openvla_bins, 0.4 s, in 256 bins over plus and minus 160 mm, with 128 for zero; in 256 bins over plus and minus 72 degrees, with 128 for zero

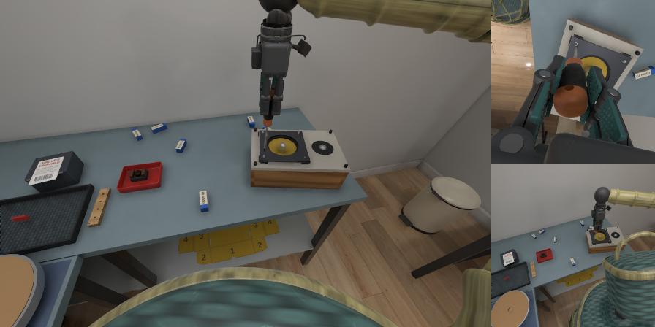R 63 -155 507, 1 70 71, -1 -71 70, 30. Base. Head 3 46. Camera 568, 0 -70 -72

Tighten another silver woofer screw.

129 128 128 127 92 91 0 128 128 128 128 128
